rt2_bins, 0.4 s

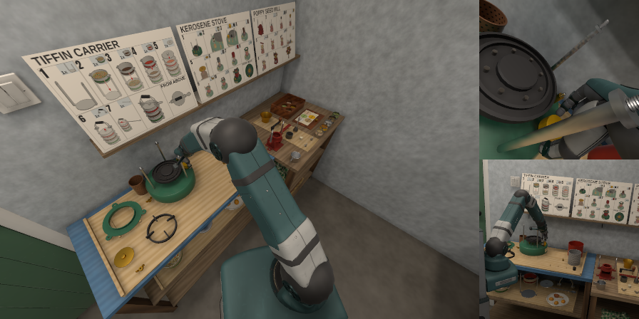R 615 345 107, 5 -6 -100, 80 60 0, 29, tips 15 16 124, 15 77 125, 6 44 74. Base. Camera 17 161 773, 65 -10 -75, -15 -99 0

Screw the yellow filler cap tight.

0 128 128 128 127 128 128 202 128 132 128 128 124 128 128 128 128 128 128 128
